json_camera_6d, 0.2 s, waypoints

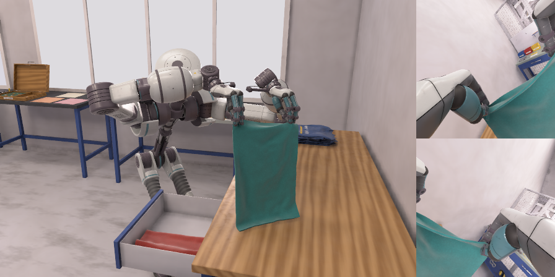R 112 -66 1300, 20 97 -16, 36 -23 -91, 0, tips 20 46 154, 30 66 156, 5 65 155. L 327 -74 1399, 21 96 -17, -35 24 91, 0, tips 19 -53 151, 25 -69 154, 6 -62 151. Base. Camera 1587, 0 -95 -31
{"right": {"position": [0.112, -0.066, 1.300], "rotation": [0.913, -0.123, 0.388, 0.355, -0.226, -0.907], "gripper": 0.000, "thumb": [0.020, 0.046, 0.154], "index": [0.030, 0.066, 0.156], "middle": [0.005, 0.065, 0.155]}, "left": {"position": [0.327, -0.074, 1.399], "rotation": [-0.913, 0.128, -0.388, -0.352, 0.236, 0.906], "gripper": 0.000, "thumb": [0.019, -0.053, 0.151], "index": [0.025, -0.069, 0.154], "middle": [0.006, -0.062, 0.151]}, "base": [0.000, 0.000, 0.000]}

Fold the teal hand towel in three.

{"right": {"position": [0.113, -0.108, 1.320], "rotation": [0.877, -0.145, 0.458, 0.408, -0.276, -0.870], "gripper": 0.000, "thumb": [0.026, 0.085, 0.136], "index": [0.028, 0.039, 0.144], "middle": [0.007, 0.052, 0.148]}, "left": {"position": [0.321, -0.120, 1.437], "rotation": [-0.876, 0.161, -0.455, -0.401, 0.280, 0.872], "gripper": 0.000, "thumb": [0.025, -0.080, 0.138], "index": [0.029, -0.047, 0.145], "middle": [0.006, -0.059, 0.149]}, "base": [0.000, 0.000, 0.000]}
